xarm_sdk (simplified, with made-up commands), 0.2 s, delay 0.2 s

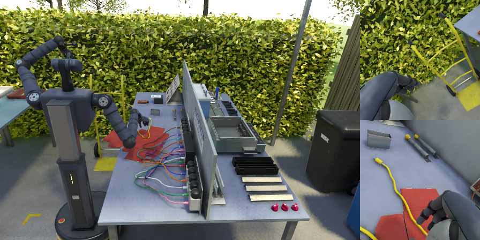R 378 -450 82, 22 11 -97, 57 -82 4, 14, tips 15 26 125, 15 68 125, 7 43 74, -10 40 66, -21 39 59. L 522 143 592, 1 0 -100, -100 0 -1, 96, tips 15 12 123, 21 -106 124, 4 -106 125, -13 -107 122, -28 -104 102. Base. Camera -1478 -625 1081, 89 -7 -45, -6 -100 4
right.set_servo_cartesian([378.4, -449.7, 81.9, 177.6, -14.2, 35.4])
right.set_gripper_position(124)
right.move_thumb(15.3, 26.5, 124.5)
right.move_index(15.1, 67.7, 125.3)
right.move_middle(6.7, 43.3, 73.9)
right.move_ring(-9.7, 40.1, 65.7)
right.move_little(-21.3, 38.8, 59.3)
left.set_servo_cartesian([522.3, 142.5, 591.8, -179.6, 0.0, -90.0])
left.set_gripper_position(850)
left.move_thumb(15.1, 12.0, 123.1)
left.move_index(21.1, -105.7, 124.2)
left.move_middle(4.0, -106.2, 125.3)
left.move_ring(-12.5, -106.9, 121.5)
left.move_little(-28.1, -104.4, 102.2)
base.move(0.0, 0.0, 0.0)

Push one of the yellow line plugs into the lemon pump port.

right.set_servo_cartesian([384.8, -449.8, 79.2, 177.9, -13.9, 35.3])
right.set_gripper_position(125)
right.move_thumb(15.0, 26.0, 124.5)
right.move_index(14.9, 68.0, 125.3)
right.move_middle(6.6, 43.4, 74.1)
right.move_ring(-9.8, 40.2, 65.7)
right.move_little(-20.8, 39.0, 59.1)
left.set_servo_cartesian([532.5, 142.5, 587.7, -180.0, 0.0, -90.0])
base.move(65.9, -0.1, -0.2)
